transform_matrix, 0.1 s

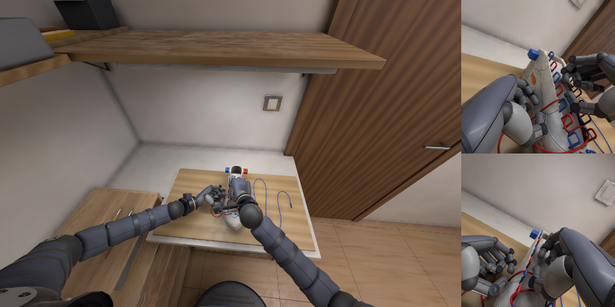R 507 31 966, 39 26 -88, 91 5 42, 5, tips 17 32 106, 18 62 108, 7 44 74, -10 40 66, -22 39 59. L 490 61 918, -1 -93 -37, -100 1 0, 5, tips 17 -32 107, 18 -61 108, 6 -44 74, -10 -40 66, -21 -40 59. Base. Camera 132 7 1560, 71 6 -70, 8 -100 0
right matrix: -0.155 0.907 0.391 0.507 0.963 0.050 0.265 0.031 0.220 0.418 -0.882 0.966; gripper: 0.005; thumb: 0.017 0.032 0.106; index: 0.018 0.062 0.108; middle: 0.007 0.044 0.074; ring: -0.010 0.040 0.066; little: -0.022 0.039 0.059
left matrix: -0.005 -1.000 -0.010 0.490 -0.375 0.012 -0.927 0.061 0.927 -0.001 -0.375 0.918; gripper: 0.005; thumb: 0.017 -0.032 0.107; index: 0.018 -0.061 0.108; middle: 0.006 -0.044 0.074; ring: -0.010 -0.040 0.066; little: -0.021 -0.040 0.059
base: 0.000 0.000 0.000

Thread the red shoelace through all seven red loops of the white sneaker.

right matrix: -0.155 0.907 0.391 0.507 0.963 0.050 0.265 0.031 0.220 0.418 -0.881 0.966; index: 0.018 0.061 0.108; ring: -0.010 0.041 0.066; little: -0.021 0.039 0.060
left matrix: -0.004 -1.000 -0.011 0.490 -0.373 0.012 -0.928 0.058 0.928 0.001 -0.374 0.917; thumb: 0.018 -0.032 0.107; middle: 0.006 -0.043 0.074
